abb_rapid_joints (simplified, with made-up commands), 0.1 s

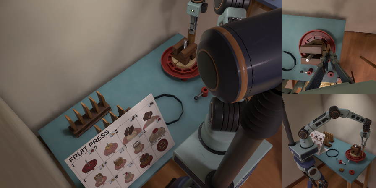R joints 48 53 16 65 -14 63 -53, 518 -404 986, 1 0 -100, 35 -94 0, 8. Torso joints 424. Base. Camera -132 437 1919, 47 -33 -82, -65 -75 -7
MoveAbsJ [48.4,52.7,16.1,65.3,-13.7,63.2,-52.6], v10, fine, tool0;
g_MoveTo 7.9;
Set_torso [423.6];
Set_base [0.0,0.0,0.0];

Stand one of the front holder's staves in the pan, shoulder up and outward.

MoveAbsJ [48.7,52.2,16.8,67.3,-14.4,61.8,-51.7], v80, fine, tool0;
g_MoveTo 0.0;
Set_base [-0.1,-0.1,0.0];
